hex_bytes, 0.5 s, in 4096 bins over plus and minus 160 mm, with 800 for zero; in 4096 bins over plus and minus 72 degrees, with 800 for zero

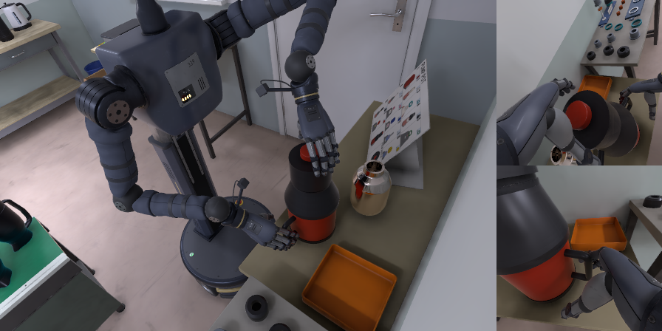R -24 791 516, 51 74 43, 64 0 -77, 93, tips 15 -7 124, 21 101 125, 4 101 125, -12 102 122, -28 101 104. L 72 538 560, 0 100 1, -18 -1 98, 96, tips 15 27 115, 21 -121 115, 4 -121 116, -12 -122 112, -28 -118 91. Camera 860, -12 70 71, 99 17 0

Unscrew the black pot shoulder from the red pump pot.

8008008008008008000818008008008008008008008008008008008008008008008007F27FE8057FFBCE000800800800800800800800800800800800800800800800
